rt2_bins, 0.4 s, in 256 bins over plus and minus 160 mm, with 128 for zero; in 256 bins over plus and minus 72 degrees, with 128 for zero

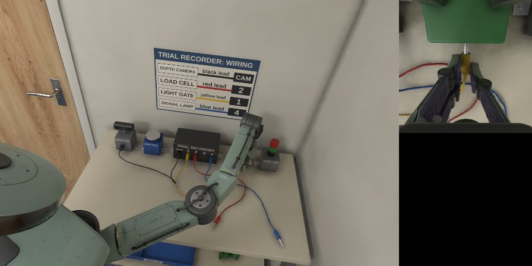R 862 -198 52, 0 0 -100, 44 -90 0, 12. Base. Camera 77 -431 933, 65 37 -66, 54 -84 7

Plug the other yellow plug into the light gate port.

0 134 132 128 128 128 128 255 128 128 128
